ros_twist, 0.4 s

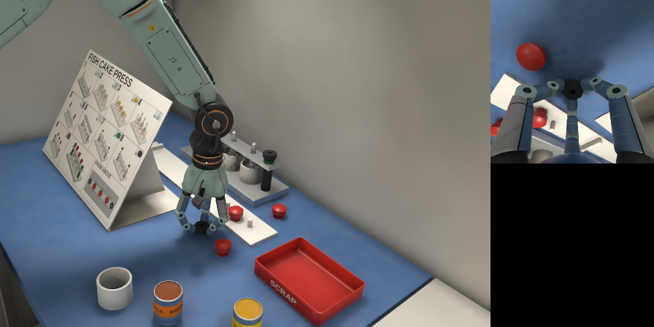R 454 -172 23, -1 1 -100, -26 96 1, 27, tips 0 -22 146, 20 11 146, -17 10 146. Base. Camera -19 -799 595, 60 65 -47, 76 -64 9

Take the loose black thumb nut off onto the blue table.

twist: {linear: {x: -0.001, y: 0.000, z: -0.015}, angular: {x: 0.00, y: 0.00, z: 0.00}}
gripper: {position: 0.011}
thumb: {thumb_x: 0.000, thumb_y: -0.003, thumb_z: 0.002}
index: {index_x: 0.005, index_y: 0.003, index_z: 0.003}
middle: {middle_x: -0.005, middle_y: 0.004, middle_z: 0.004}
cmd_vel: {linear: {x: 0.000, y: 0.000}, angular: {z: 0.000}}
